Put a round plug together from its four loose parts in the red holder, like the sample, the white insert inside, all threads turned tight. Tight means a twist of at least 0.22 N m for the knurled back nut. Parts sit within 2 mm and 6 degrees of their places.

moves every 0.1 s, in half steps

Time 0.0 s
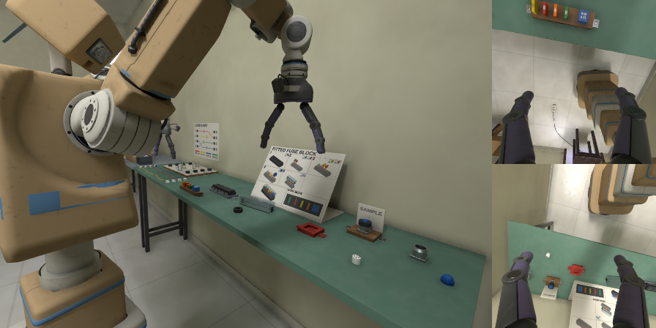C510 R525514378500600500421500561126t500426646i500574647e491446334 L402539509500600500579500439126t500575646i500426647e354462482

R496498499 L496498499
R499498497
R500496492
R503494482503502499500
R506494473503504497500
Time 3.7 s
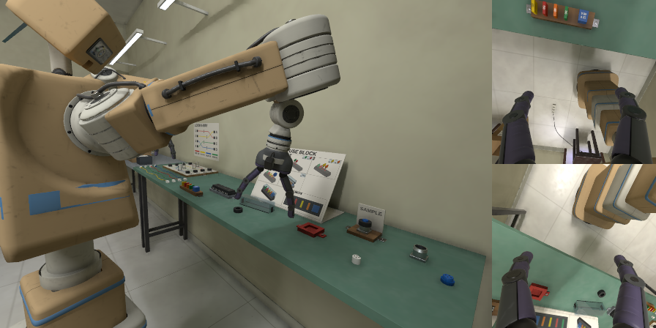C510 R512553386484598507407483533126t500426646i500574647e515480328 L402539509500600500579500439126t500575646i500426647e354462482

R526472489490506480500e486456519
R524474489491506482500e486464517
R519478491494504486500e488470513
R513484493495502488500e491478510
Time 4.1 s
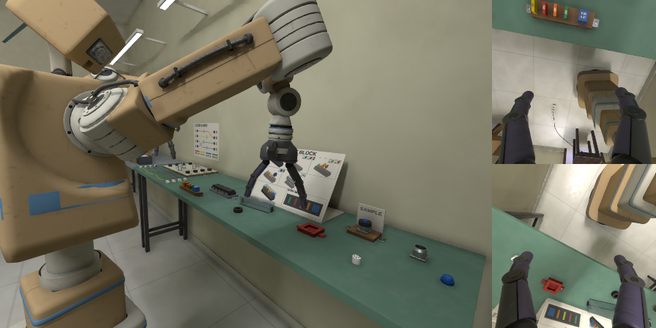C510 R518548384497600501407496537126t500426646i500574647e512472330 L402539509500600500579500439126t500575646i500426647e354462482

R508488496498502493500e493484508
R501492496499502497500e498494508
hold
hold
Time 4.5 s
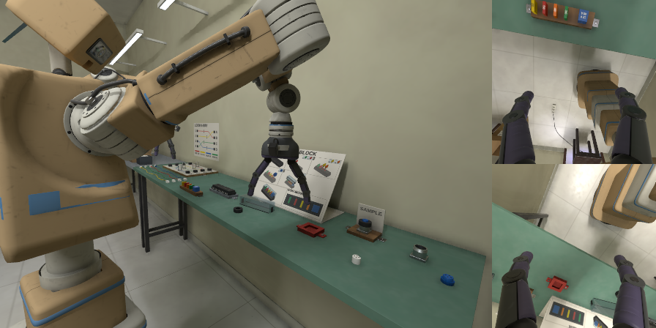C510 R520547383500600500408500538126t500426646i500574647e511470331 L402539509500600500579500439126t500575646i500426647e354462482

hold
hold
hold
R494496498
R494494498
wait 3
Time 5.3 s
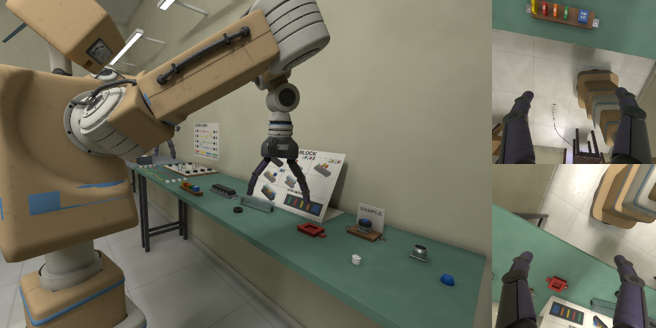C510 R519546383500600500408500538126t500426646i500574647e511470331 L402539509500600500579500439126t500575646i500426647e354462482

B502499499
B506497498
B512495496
B519492494
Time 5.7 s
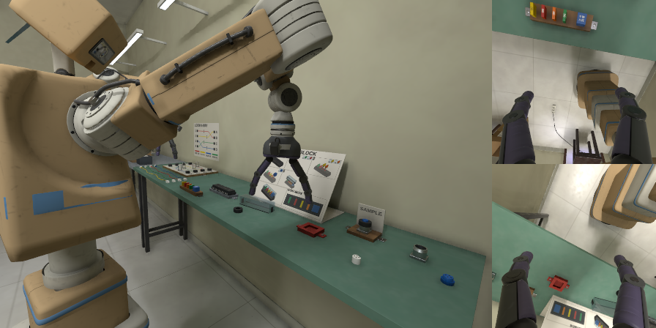C510 R521546383500600500408500539126t500426646i500574647e513470331 L405539510500600500579500438126t500575646i500426647e357462483

B525488492
B529486491
B535484489
B539482488
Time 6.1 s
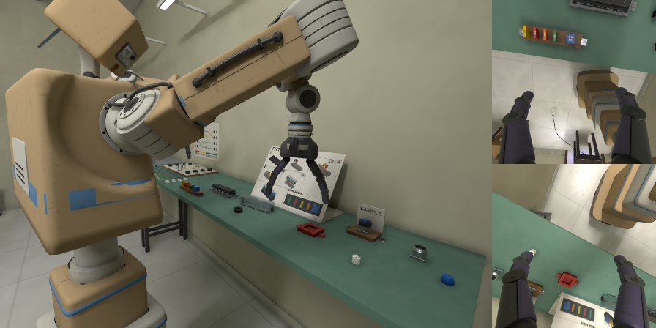C510 R534546386500600500409500541126t500426646i500574647e524470334 L421539516500600500577500436126t500575646i500426647e372462490

B542481486
B543480486
B545479486
B545479486
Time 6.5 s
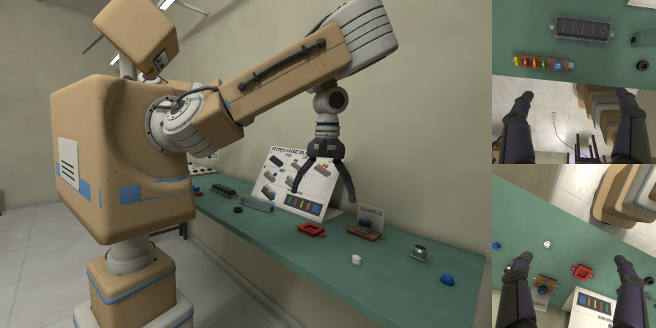C510 R552546389500600500411500545126t500426646i500574647e540470338 L444539524500600500574500433126t500575646i500426647e395462500

B545480485
B542481486
B540481487
B536483489
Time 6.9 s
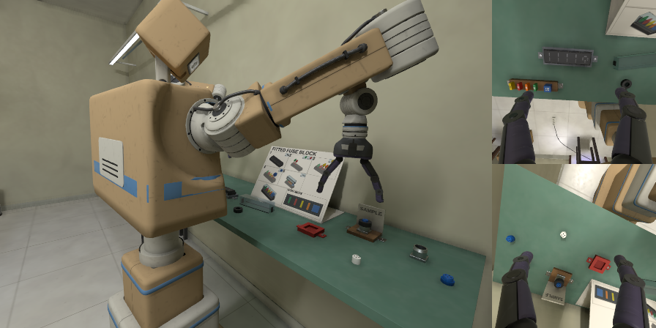C510 R571546392500600500413500549126t500426646i500574647e556470340 L469539530500600500572500430126t500575646i500426647e418462508

B532486490
B526488491
B521490493
B516493495
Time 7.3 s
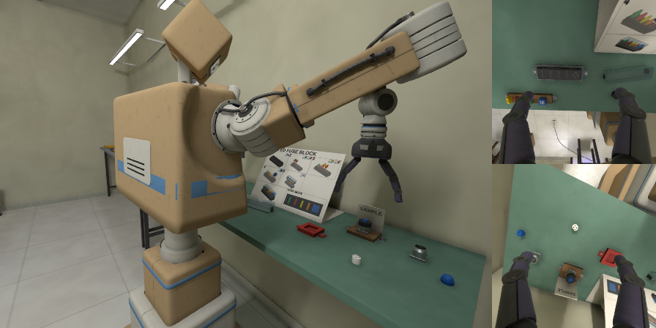C510 R582546393500600500414500551126t500426646i500574647e567470342 L484539534500600500570500428126t500575646i500426647e432462514

B509496497
hold
hold
hold
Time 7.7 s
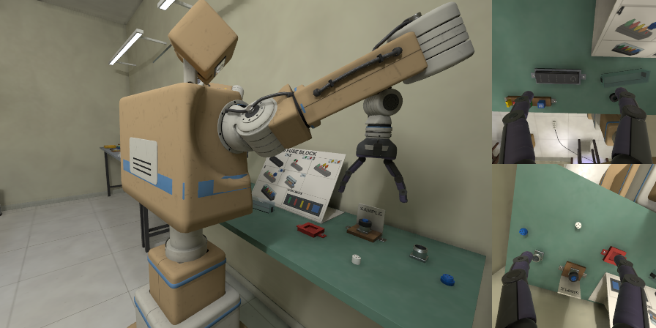C510 R584546393500600500414500551126t500426646i500574647e569470342 L487539535500600500569500428126t500575646i500426647e435461515

hold
hold
hold
hold
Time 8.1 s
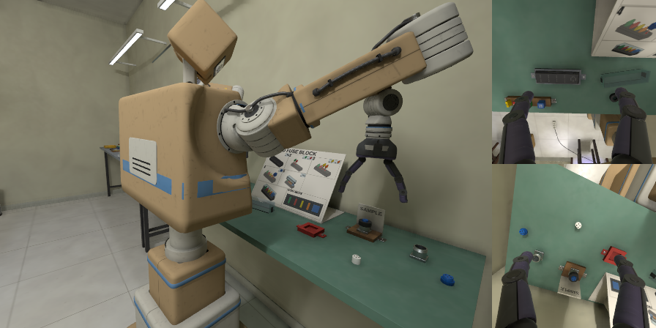C510 R585546393500600500414500551126t500426646i500574647e569470342 L487539535500600500569500428126t500575646i500426647e436462514

R512508504500490500500t500503500i500497500
R529522511500478500500t500512500i500488500e508500528
R552540518500464500500t500512500e513506543
R567552525500452498500t500510499i500489499e518516553
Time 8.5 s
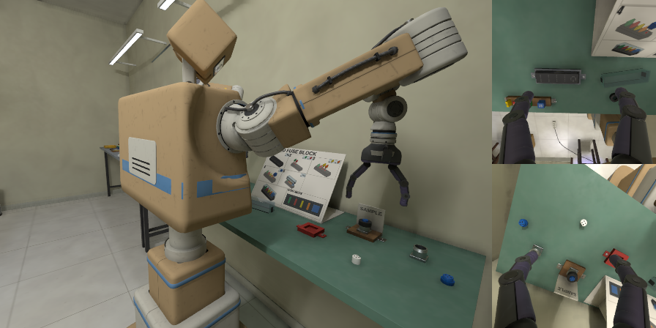C510 R591551395499600500407499538111t500436646i500564647e570471347 L487539535500600500569500428126t500575646i500426647e435462515

R579562527500444498500t500507500i500490500
R584566530503440496500t500505500i500489500e527544573
R584568530503438496500t500505500i500488500e527560575
R582570529503440496500t500506500i500489500e522568580
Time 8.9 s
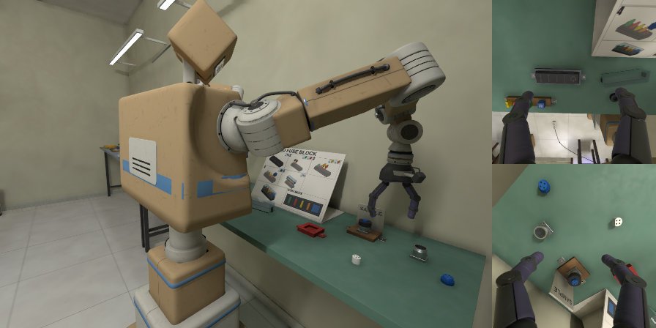C510 R609566401499600500400499496091t500444646i500551647e575479362 L487539535500600500569500428126t500575646i500426647e435462514

R571562523501446496500t500507500i500488500e513568583
R558554519501454496500t500508500i500488500e503566582
R536540514501468496500t500508500i500488500e499554561
R521526509503480496500t500508500i500495500
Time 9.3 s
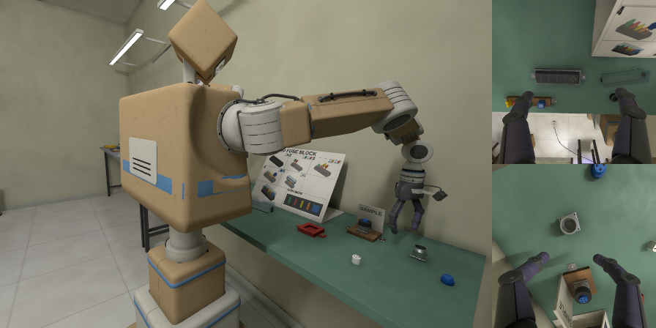C510 R622578406499600499407499463068t500453646i500537647e577492377 L487539535500600500569500428126t500575646i500426647e435462515

R508510503502490498500t500508500i500495500
Rt500508500
Rt500502500i500495499
Rt500512498i500480495
